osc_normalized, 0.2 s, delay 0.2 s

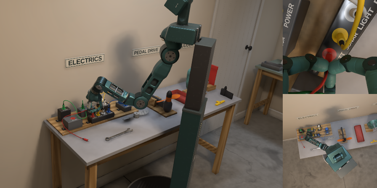R 503 111 878, 3 1 -100, -84 53 -2, 1, tips 0 -11 137, 5 3 135, -10 5 137. Base. Camera -291 1584 1773, 28 -87 -41, -93 -35 9

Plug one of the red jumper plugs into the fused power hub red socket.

[0.000, 0.000, 0.000, 0.000, 0.000, 0.000, 1.00, 0.000, 0.000, 0.000, 0.000, 0.000, 0.000, 0.000, 0.000, 0.000, 0.000, 0.000, 0.000]
